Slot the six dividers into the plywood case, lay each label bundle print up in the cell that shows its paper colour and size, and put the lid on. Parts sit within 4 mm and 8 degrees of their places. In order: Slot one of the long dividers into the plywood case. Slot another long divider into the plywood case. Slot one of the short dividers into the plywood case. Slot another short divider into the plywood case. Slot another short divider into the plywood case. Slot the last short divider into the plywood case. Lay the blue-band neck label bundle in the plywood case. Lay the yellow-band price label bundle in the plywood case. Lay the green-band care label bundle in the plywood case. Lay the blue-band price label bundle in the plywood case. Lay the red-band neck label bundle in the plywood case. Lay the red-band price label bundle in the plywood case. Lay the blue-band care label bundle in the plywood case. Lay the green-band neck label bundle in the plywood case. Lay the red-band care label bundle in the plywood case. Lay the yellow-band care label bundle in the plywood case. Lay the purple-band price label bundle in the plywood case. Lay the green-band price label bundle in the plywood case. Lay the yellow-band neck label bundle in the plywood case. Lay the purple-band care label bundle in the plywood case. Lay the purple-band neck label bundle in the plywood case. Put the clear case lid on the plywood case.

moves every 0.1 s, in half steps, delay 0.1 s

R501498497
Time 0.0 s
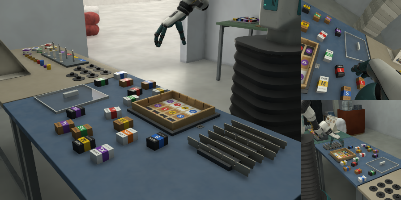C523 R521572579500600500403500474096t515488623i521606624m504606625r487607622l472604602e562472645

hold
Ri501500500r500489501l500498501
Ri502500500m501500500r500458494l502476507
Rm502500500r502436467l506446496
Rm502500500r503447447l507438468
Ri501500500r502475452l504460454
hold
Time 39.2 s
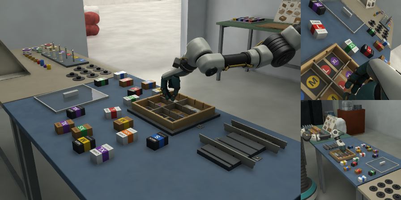C523 R518611521498600500423499563005t516537624i522559624m504557622r490540566l478539560e617569528

R558488446499460498500i502501501m501503502
R558494444499458498500m501503501
R557498442500458500500i500501500
R557500442500458500500
R557498442500458500500
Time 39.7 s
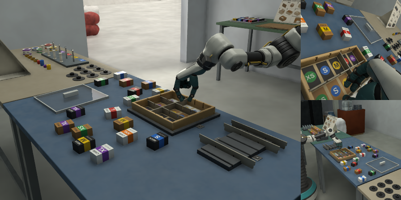C523 R532608508499600500406499534012t515533624i524560625m506561625r490540566l478539560e627574537

R558496444499460498500
R558496444499460498500
R558498444499460498500
R557498442500458500500
R557498442500458500500
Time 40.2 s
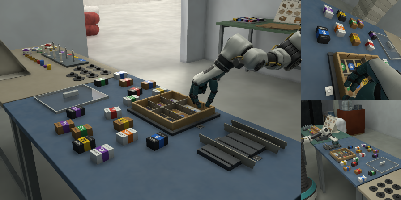C523 R547608492499600500400499496013t515533624i523561625m506561625r490540566l478539560e636578541

R557498442500460500500
R558498444499460498500
R558498444499460498500
R555498443500458500500
R555498443500460500500
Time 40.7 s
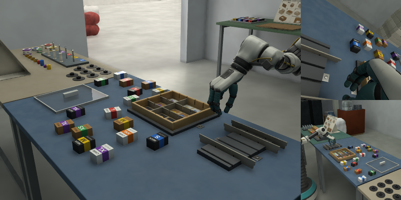C523 R560608480499600500406499465013t515533624i523561625m506561625r490540566l478539560e642582538

R555498443498460501500
R556500444497460499500
R553506448499464498500
R546512452500470500500
R531510469500482500500
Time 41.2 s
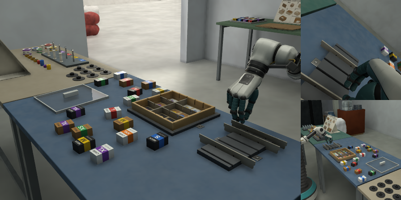C523 R574609465499600500425499434013t515533624i523561625m506561625r490540566l478539560e651589528

hold
hold
hold
hold
hold
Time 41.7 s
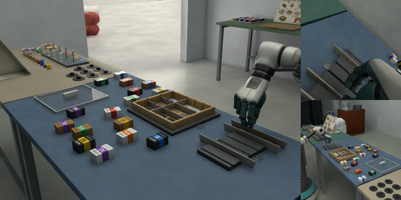C523 R577611462499600499429499430013t515533624i523561625m506561625r490540566l478539560e652589526

hold
R500498496
hold
hold
hold
R502520499
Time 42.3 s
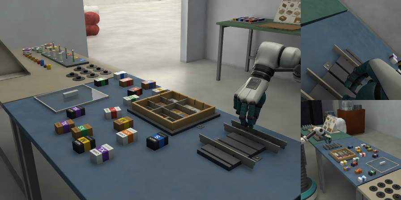C523 R577611462499600499429499430013t515533624i523561625m506561625r490540566l478539560e652589526

R502542499
R502552499
R502542499
R502524499
R501508497
